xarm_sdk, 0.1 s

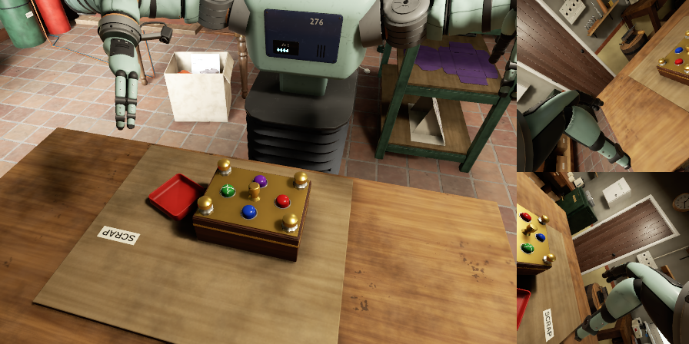R 559 -214 242, 40 -9 -91, 79 54 29, 81, tips 13 -10 103, 20 89 104, 5 90 105. L 427 337 312, 0 0 -100, -100 0 0, 81, tips 13 10 103, 20 -89 104, 5 -89 105. Base. Camera 946 119 558, -68 -20 -70, -26 97 -2
right.set_servo_cartesian([559.2, -213.6, 241.6, 162.1, 16.4, 119.1])
right.set_gripper_position(850)
right.move_thumb(12.7, -10.4, 103.3)
right.move_index(19.9, 88.9, 104.3)
right.move_middle(5.3, 89.6, 105.3)
left.set_servo_cartesian([426.6, 337.4, 311.6, 179.9, -0.1, -90.0])
left.set_gripper_position(850)
left.move_thumb(12.7, 10.4, 103.3)
left.move_index(19.9, -88.9, 104.3)
left.move_middle(5.4, -89.5, 105.3)
base.move(0.0, 0.0, 0.0)

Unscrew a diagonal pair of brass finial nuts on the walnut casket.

right.set_servo_cartesian([531.5, -228.5, 215.1, 171.9, 6.0, 112.0])
right.move_thumb(12.6, -10.3, 103.3)
left.set_servo_cartesian([426.6, 337.5, 311.5, 179.8, -0.1, -90.0])
left.move_index(19.9, -89.0, 104.3)
base.move(0.1, 0.2, 0.0)
